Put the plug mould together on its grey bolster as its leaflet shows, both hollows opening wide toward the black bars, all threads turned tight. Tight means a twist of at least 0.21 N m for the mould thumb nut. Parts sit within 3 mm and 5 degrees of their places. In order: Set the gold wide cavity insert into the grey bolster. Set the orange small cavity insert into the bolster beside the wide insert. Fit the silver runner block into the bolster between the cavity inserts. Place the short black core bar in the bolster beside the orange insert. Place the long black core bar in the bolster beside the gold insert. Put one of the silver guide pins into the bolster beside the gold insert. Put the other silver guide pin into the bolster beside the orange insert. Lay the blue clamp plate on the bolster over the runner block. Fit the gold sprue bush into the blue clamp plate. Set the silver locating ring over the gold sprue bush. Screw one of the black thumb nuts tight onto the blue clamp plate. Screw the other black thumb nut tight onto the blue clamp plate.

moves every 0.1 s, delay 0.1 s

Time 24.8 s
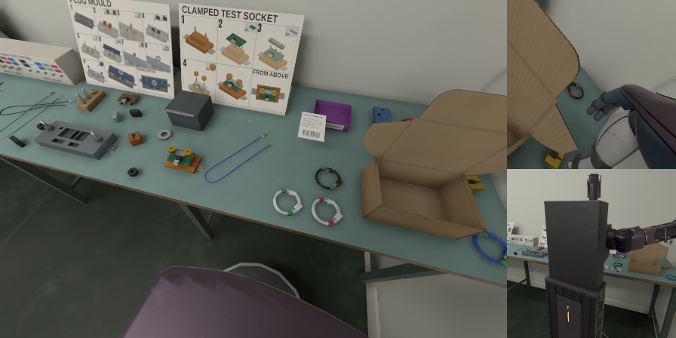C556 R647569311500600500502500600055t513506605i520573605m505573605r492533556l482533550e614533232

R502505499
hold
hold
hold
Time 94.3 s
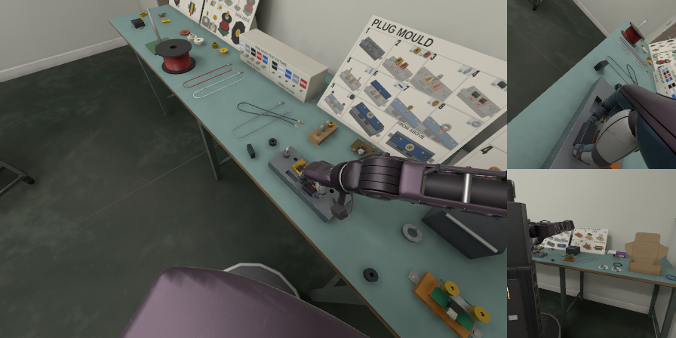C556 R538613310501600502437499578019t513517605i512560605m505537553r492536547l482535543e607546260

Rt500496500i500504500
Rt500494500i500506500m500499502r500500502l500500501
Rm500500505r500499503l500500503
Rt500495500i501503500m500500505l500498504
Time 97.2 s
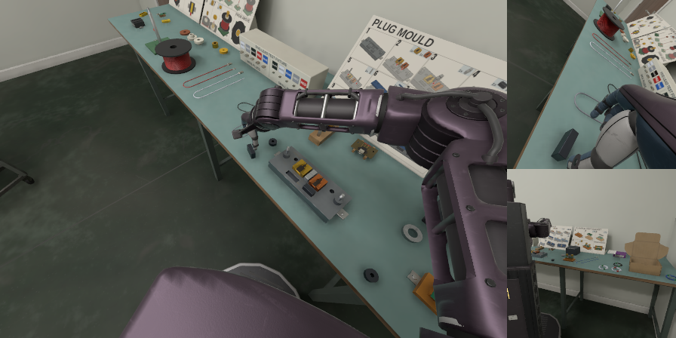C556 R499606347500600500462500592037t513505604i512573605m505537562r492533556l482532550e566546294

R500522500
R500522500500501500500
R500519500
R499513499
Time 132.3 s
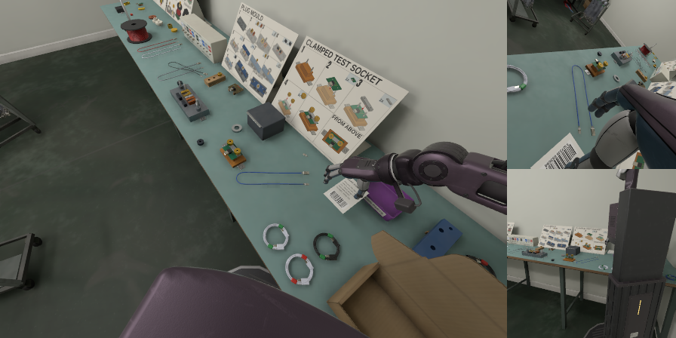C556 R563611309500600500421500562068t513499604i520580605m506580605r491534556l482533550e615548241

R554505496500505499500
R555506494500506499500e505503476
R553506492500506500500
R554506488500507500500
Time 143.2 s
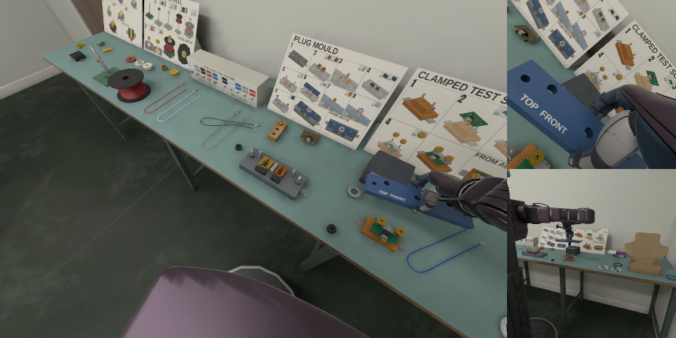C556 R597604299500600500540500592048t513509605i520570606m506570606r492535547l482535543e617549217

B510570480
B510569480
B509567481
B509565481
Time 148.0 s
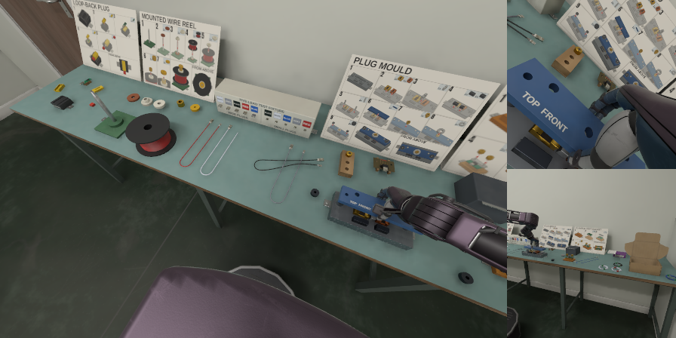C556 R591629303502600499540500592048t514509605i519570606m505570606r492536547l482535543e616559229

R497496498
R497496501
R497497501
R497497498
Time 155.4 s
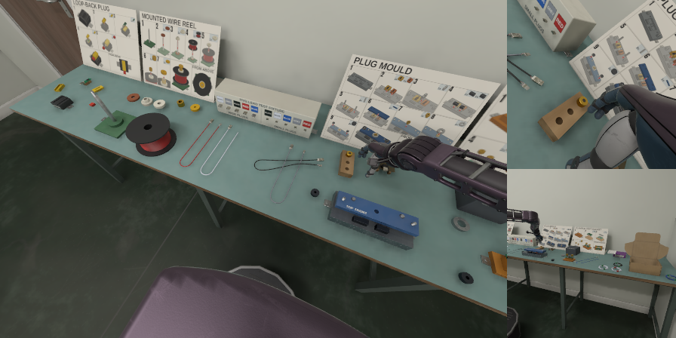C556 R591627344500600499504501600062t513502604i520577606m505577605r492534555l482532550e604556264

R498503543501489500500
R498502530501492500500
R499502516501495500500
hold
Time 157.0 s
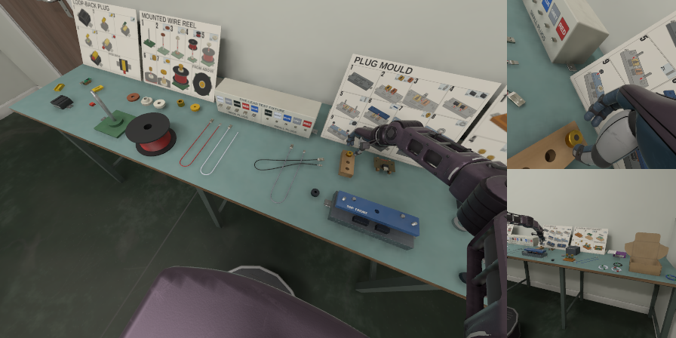C556 R590635360500600500488500599033t513517604i520562605m505563605r492534556l482533550e592568275

R499512500
R499507500
hold
hold
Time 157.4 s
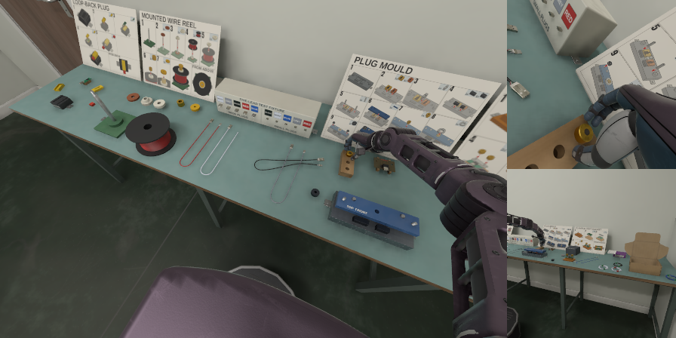C556 R590640360500600500488500599033t513517604i520562605m505563605r492534556l482533550e590571276

hold
Rt500505500i500495500m500495500
hold
Rt500505500i500495500m500495500
Rt500505500i500495500m500495500
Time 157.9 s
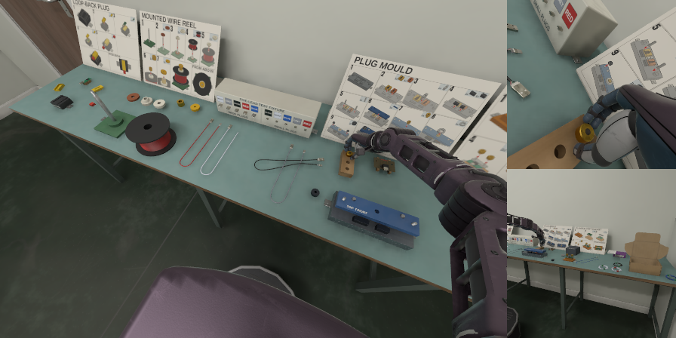C556 R590640360500600500488500599024t513521605i520557605m505558605r492534556l482533550e590571276

Rt500504500i500495500m500495500
Rt500504500i500495500m500495500
Rt500502500m500495500
Ri500499500m500499500
Rt500508498i500496499m500498499r500500499l500500499
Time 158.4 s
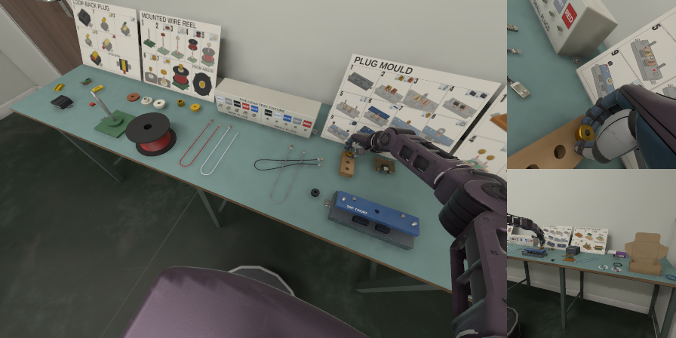C556 R590640361500600500488500599018t513523605i520553606m505552606r492534556l482533550e590571276

Rt501514496i499494498m500496498r500500497l500500498
Rt501516495i499492497m499494497
Rt502515495m499493497r500500497l501500498
R499498499t502515495i499491497l501500498
R499494499m500493497r500500498
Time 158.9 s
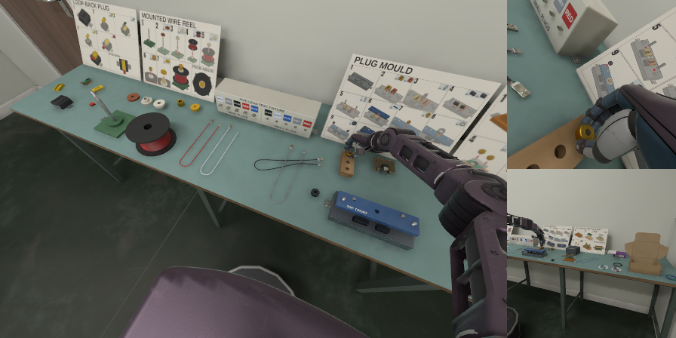C556 R590640360500600500488500599015t512525604i520553605m505552605r492534553l482533548e590571276

R499487498r500500498l500500498
R499480495500501499500e512481494
R499474486500502499500r500500498l500500498e521472486
R499473473500503500500e528467478
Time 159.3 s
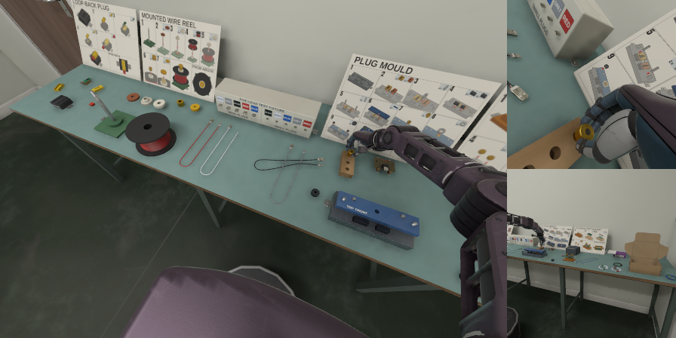C556 R590634359501600500489500599015t512525604i521553605m505552605r492533550l482533546e595564273

R500477460500505501500e532468468
R500482451499506501500r499501498l500501499e532476459
R500486446499507500500e529485455
R500488444499507500500e526491451
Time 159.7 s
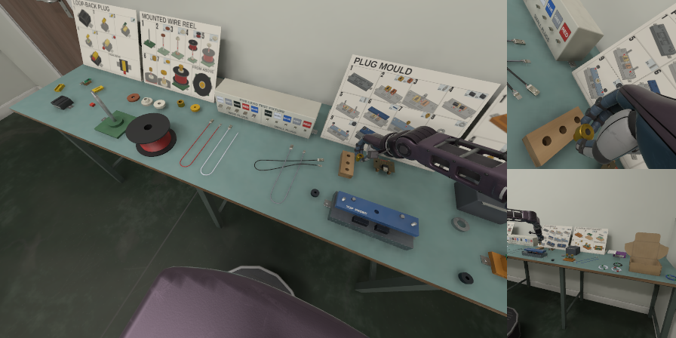C556 R591626342500600500496500600015t512525604i521553605m505552605r492534548l482534544e608553257

R500490445500507500500e521496451
R500492444500507500500r500501499l500501499e518498448
R500492446500507500500
R500494447499507500500
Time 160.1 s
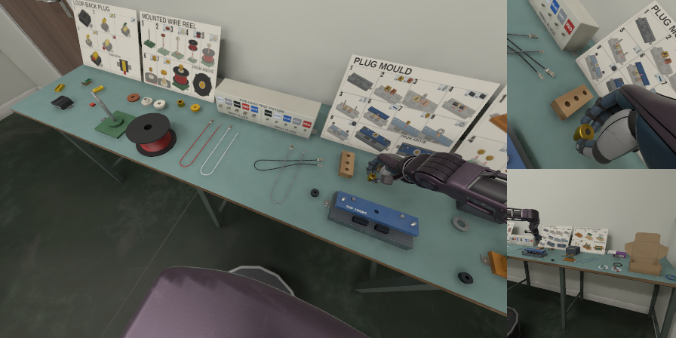C556 R591622320501600501507499600015t512525604i521553605m505552605r491535547l482535543e615553237

R500499455499506500500
R500507466499504500500
R500512479
R500513490499501500500
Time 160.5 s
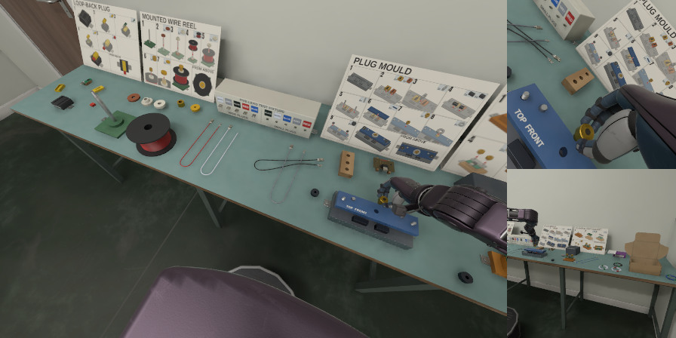C556 R592623304500600500514500599015t512525604i521553605m505552605r492535547l482535543e617554224

R500509498
R499505500
Rt503515496i498490497r500501500
hold
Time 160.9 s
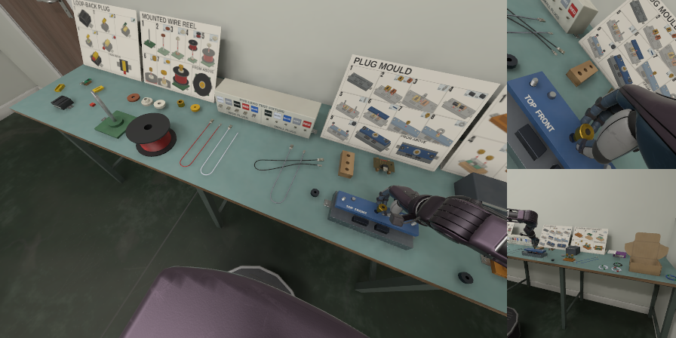C556 R592627302500600500515500599015t513525604i521553605m505552605r492535547l482535543e617555224

hold
R498500500501500501500
R497502500
R498503500
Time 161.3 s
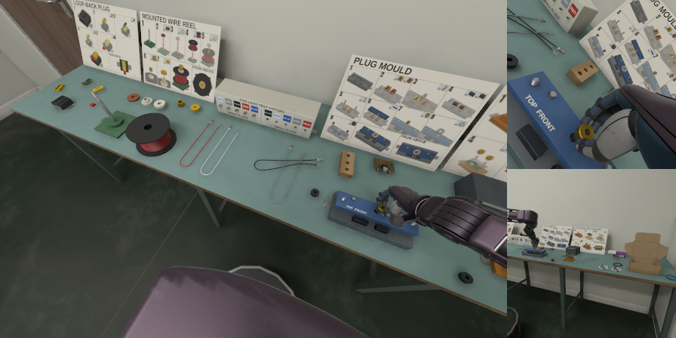C556 R591627302500600501515500599015t513525605i521552605m505551605r492536547l482535543e617556224

R499503500
R500502500
R500502501
R500502501
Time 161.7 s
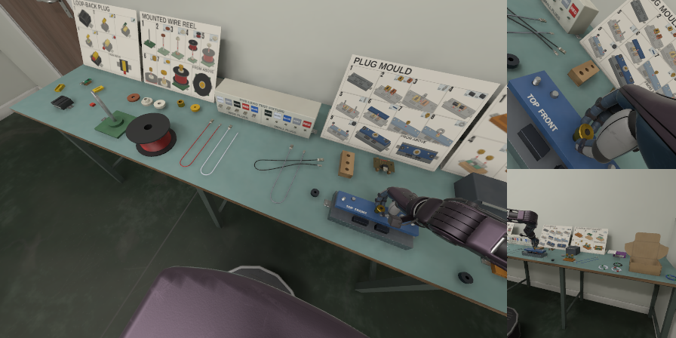C556 R592628302499600501515499599015t513525605i521552605m505551605r492536547l482535543e617556224

R500502501
R499502501
R499502500
hold
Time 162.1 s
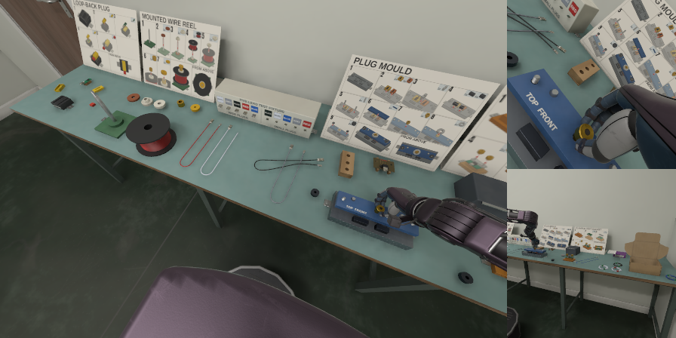C556 R592629303499600501515500599015t513525605i521552605m505551605r492536547l482535543e617557225

R499501500
hold
hold
hold
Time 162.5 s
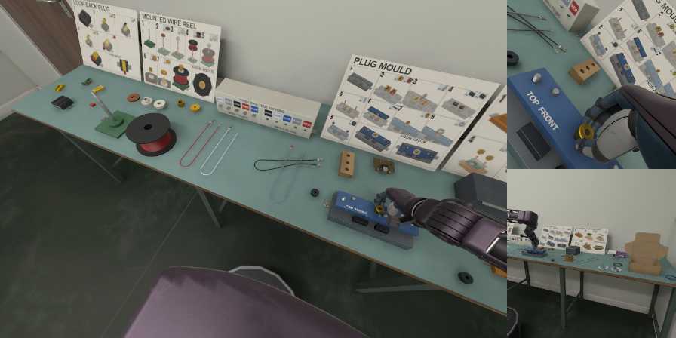C556 R592630303499600501515499599015t513525605i521552605m505551605r492536547l482535543e617557225

R498502499
R498505499
R498506500
R499504500
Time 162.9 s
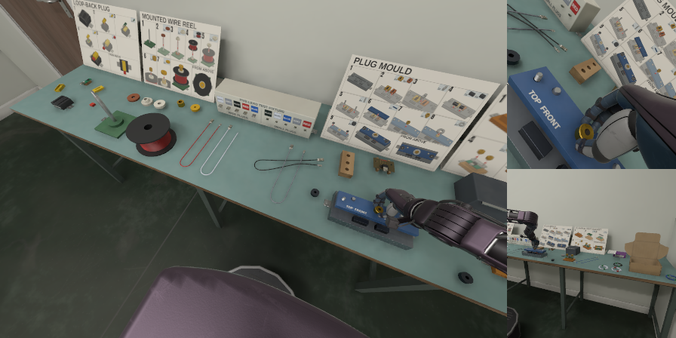C556 R592631302499600501515499599015t513525605i521553605m505551605r492536547l482535543e617558225

R499502500t501516495m500495498
hold
hold
Rt501508498i499495498m500497499
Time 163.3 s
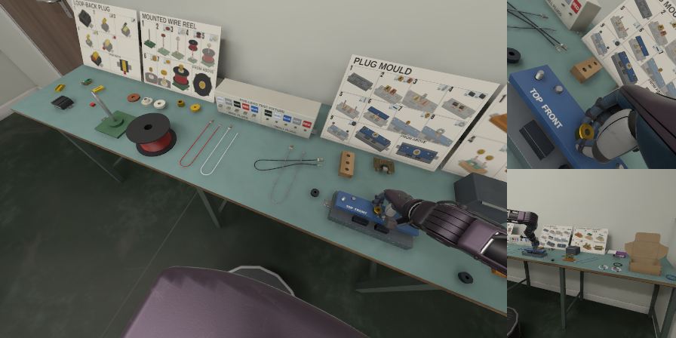C556 R592632303499600501515499599015t513525605i521552605m505552605r492536547l482535543e617558225

R499500500t501500500i500499500m500499500
Rt500498500i500502500m500502500
Rt500496500i500504500m500504500
Rt500493500i500508500m500508500r500500501l500500501
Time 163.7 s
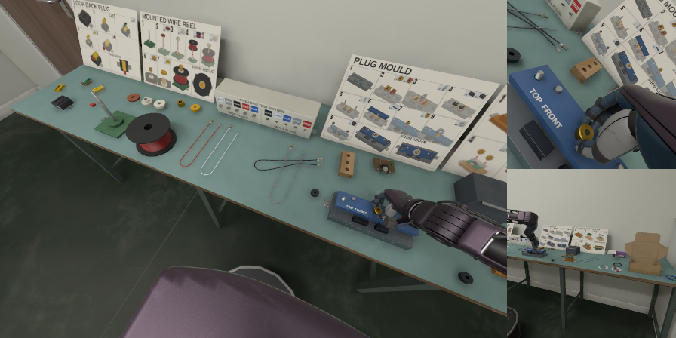C556 R591632302499600501515499599018t513523605i521554606m505553605r492536547l482535543e617558225

Rt500493500m500507500r500497503l500498504
Rt500494500i499504500r500498505l500499503
Rr500499503l501499504
R499497500t500486499i499510500m500510500r500500502l501499503
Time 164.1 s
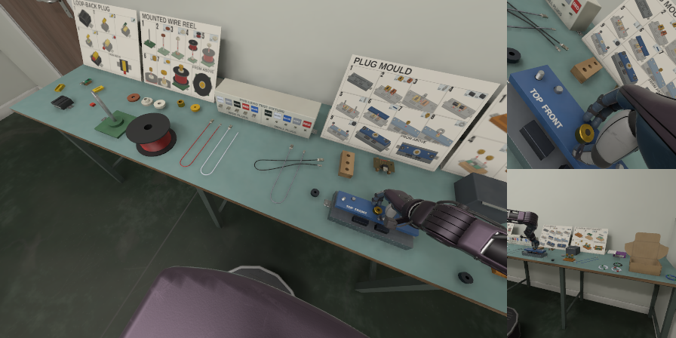C556 R591632302499600501515499599032t513517604i520561606m505561605r492533551l481534546e617558225

R499491500t500481499i500513500m500513500r500500502
R502482500500501500500t500488499m500511500l500499502
R505474500500503500500t500498500r500500502e501488493
R514476499500508500500t500503501r500500502l500500501e501487491
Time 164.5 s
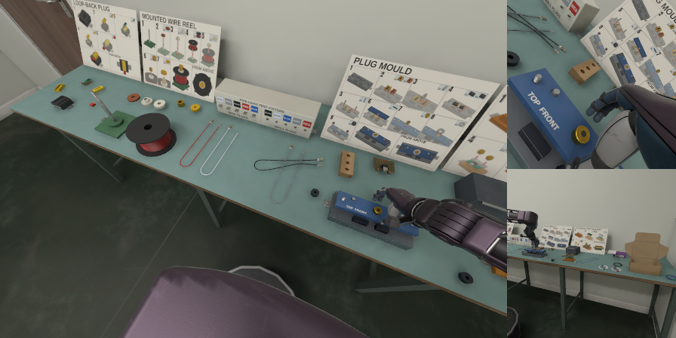C556 R592627302499600501516500599060t513501604i520573606m505573605r492533553l482533549e617555223

R525484498500515500500
R536494497500520500500
R543500497500523499500t500501500
R546503497500525499500
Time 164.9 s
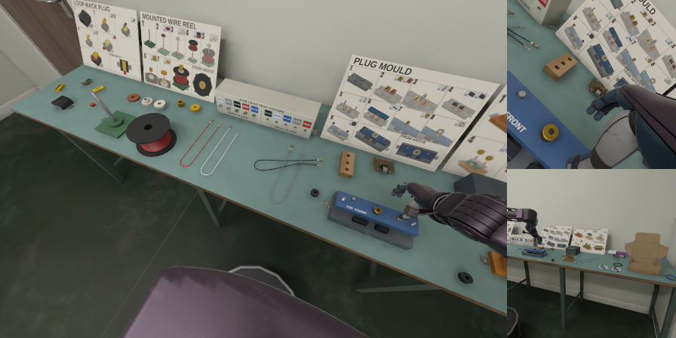C556 R604622301499600501537500593057t513504605i520574606m505574605r492533555l482533550e617553220

R546503497500525499500r500500501
R545503497500525500500
R545503498500525500500
R545504497499525499500
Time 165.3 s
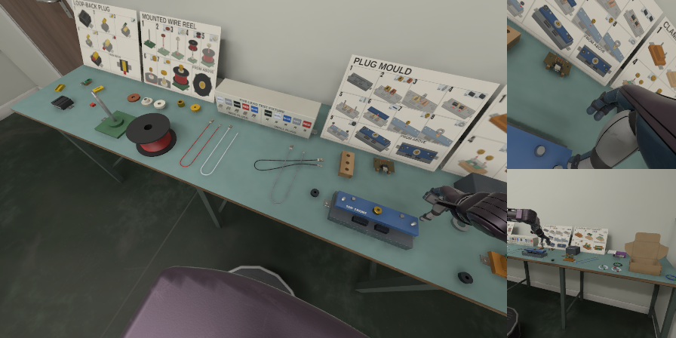C556 R623623300499600501567500574057t513504605i520574606m505574605r492533556l482533550e617554220

R545503497499525499500e500500512
R545503497500525499500e500498516
R545503497500525499500e499502517
R544503497500524499500e498504518
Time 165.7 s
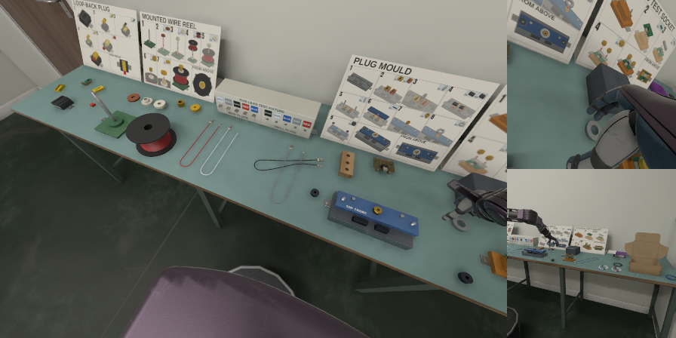C556 R642625299500600500589500545057t513504605i520574606m505574605r492533556l482533550e617554226

R542503497500524500500e498506523
R535502498500520499500e497505520
R524501499500514499500e497503516
R513500499500507499500e498501509
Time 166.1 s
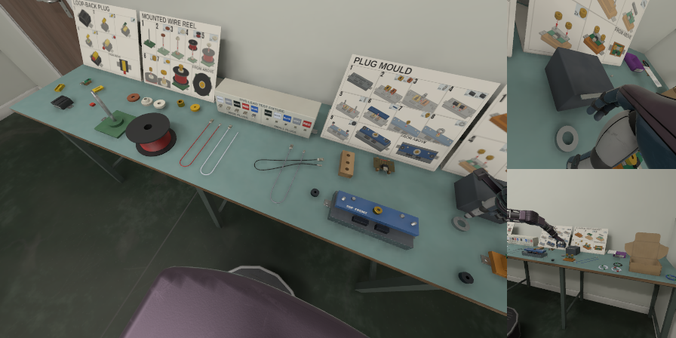C556 R659626298500600500599500516057t513504605i520574606m505574605r492533556l482533550e616556234

R505500499500503500500
hold
hold
hold
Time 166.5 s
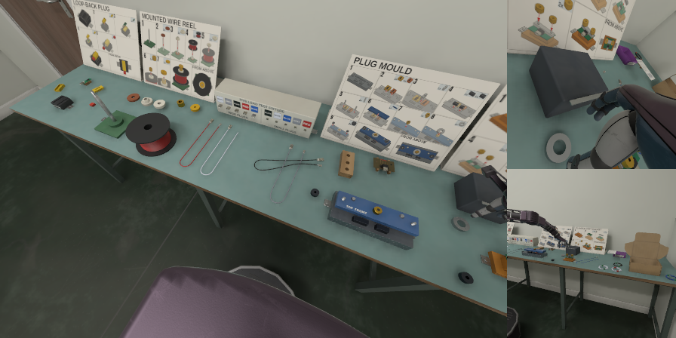C556 R661626297500600500599500512057t513504605i520574606m505574605r492533556l482533550e615556235

hold
R498504499
R498510499
R499517498
R499521499
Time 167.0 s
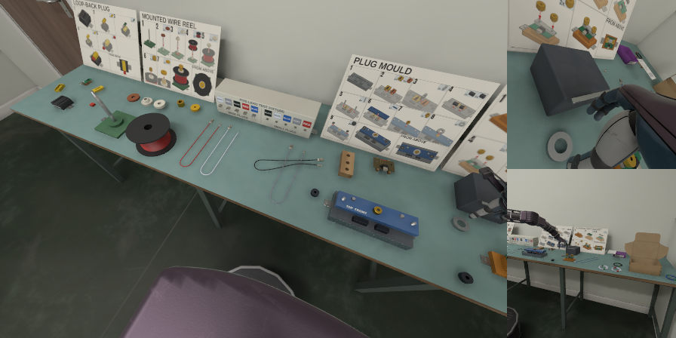C556 R661629297500600500599500512057t513504605i520574606m505574605r492533556l482533550e615558236

R499523498
R499521499500500499500
R499519500
R499518500
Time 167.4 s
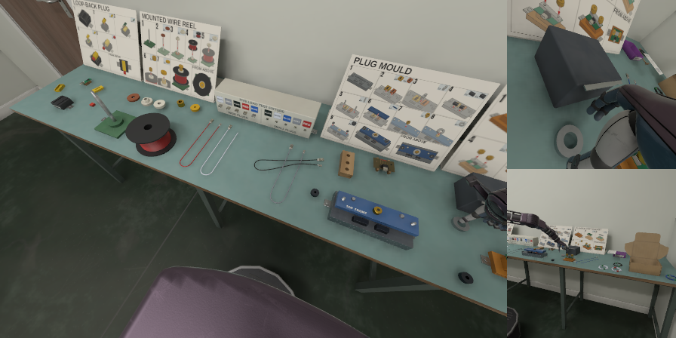C556 R661638297500600500599500512057t513504605i520574606m505574605r492533556l482533550e614563239

R498516500
R499514499
R499510499
R499506500
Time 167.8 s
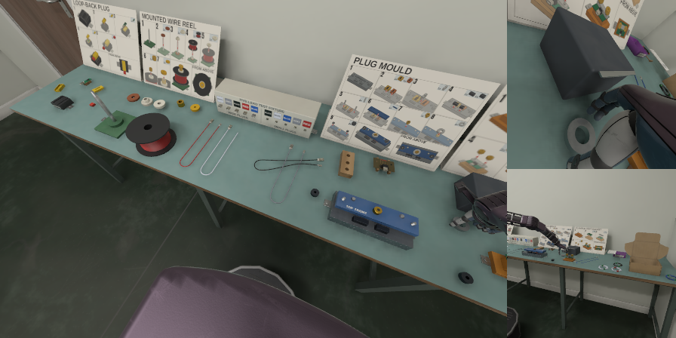C556 R661645297500600500599500512057t513504605i520574606m505574605r492533556l482533550e612566241

R499502500
hold
hold
Rt500505500i500496500m500495500
hold
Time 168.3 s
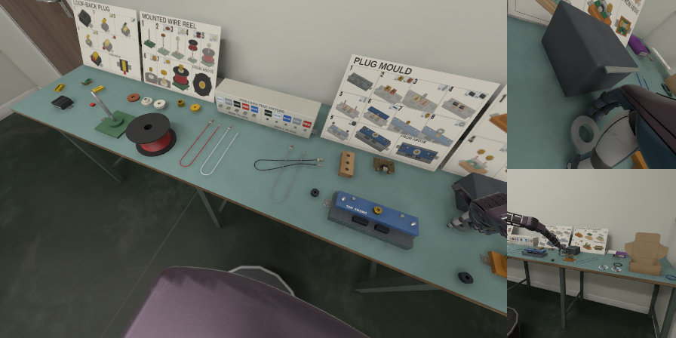C556 R661646297501600500599499512057t513505605i520574606m505574605r492533556l482533550e612567241

Ri500496500
Rt500505500i500496500m500495500
Ri500496500m500495500
Rt500505500i500496500m500495500
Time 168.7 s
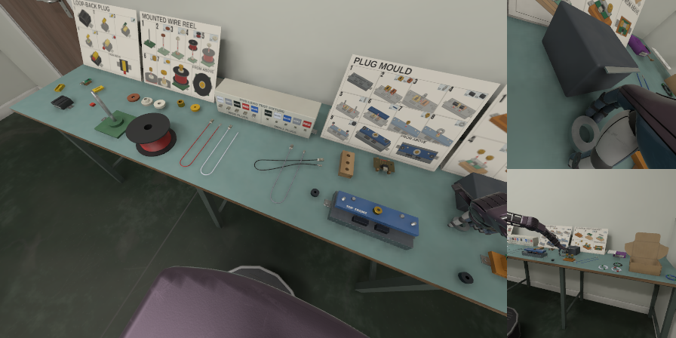C556 R661646297500600500599500512047t513509605i520569606m505567605r492533556l482533550e612567241

Ri500495500m500495500
Rt500504500i500495500m500495500
Rt500504500i500495500m500495500
Rt499500500i500494500m500501500
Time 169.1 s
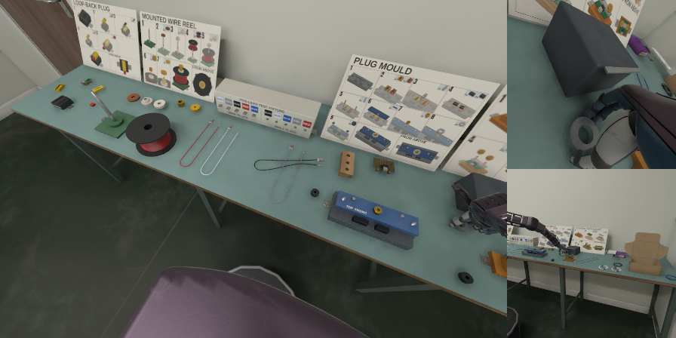C556 R661646297500600500599500512039t513512605i520565606m505562605r492533556l482533550e612567241

Ri500494500
Rt500504499i500498499m500498499
Rt501511499i499496499m500494499r500501498l500500499
Rt502517497i499493498m500492498r500500497l501500498
